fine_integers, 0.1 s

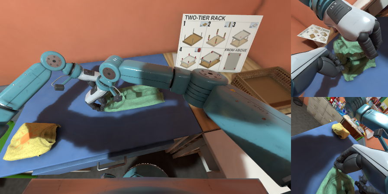R 420 196 829, 0 -4 -100, -17 98 -4, 0, tips 15 50 121, 24 53 125, 5 52 124. L 523 216 828, 2 -6 -100, -27 96 -7, 0, tips 14 -52 119, 21 -47 123, 5 -52 124. Base. Head 0 55. Camera 182 0 1253, 57 0 -82, 0 -100 0
41998,19649,82922,2669,-31271,575,0,1486,5044,12071,2376,5290,12506,451,5208,12434,52289,21619,82807,-4335,31014,-1033,0,1396,-5194,11902,2112,-4744,12274,487,-5152,12358,0,0,0,-10,9586

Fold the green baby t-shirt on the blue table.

41997,19657,82931,2677,-31274,581,7,1487,3744,12471,2176,5490,12606,451,5708,12534,52289,21717,82808,-4336,31011,-1042,13,1696,-5994,11402,2112,-3944,11974,387,-4652,12158,14,0,0,-21,9584
